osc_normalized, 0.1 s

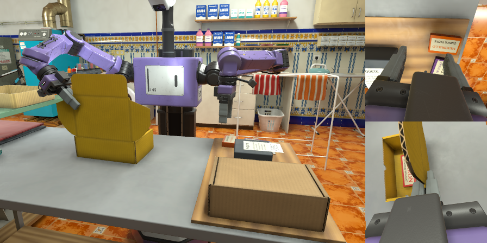R 590 -168 999, 2 71 -70, 100 -3 0, 7. L 401 325 934, 1 -1 -100, -99 15 -1, 71. Base. Camera 1299 374 1166, -94 -22 -27, -23 97 0

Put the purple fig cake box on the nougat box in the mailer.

[0.000, 0.000, 0.000, 0.000, 0.000, 0.000, 0.99, -0.055, 0.128, -0.009, -0.006, 0.001, -0.008, -0.51, 0.000, 0.000, 0.000]
